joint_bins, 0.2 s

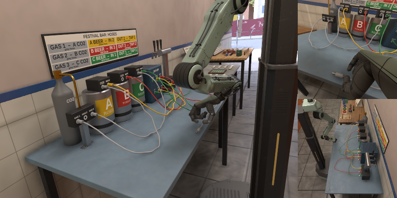R joints 123 -53 132 30 -113 -97, 219 63 832, 12 42 -90, 97 -25 2, 8, tips 22 37 129, 23 76 131, 8 52 89, -14 49 80. Torso joints 690. Base. Camera 130 1064 1309, 32 -90 -31, -95 -31 -9

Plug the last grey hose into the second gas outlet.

121 127 121 127 135 125 19 128 128 128 128 128 128 128 128 128 128 128 128 129 128 128 128
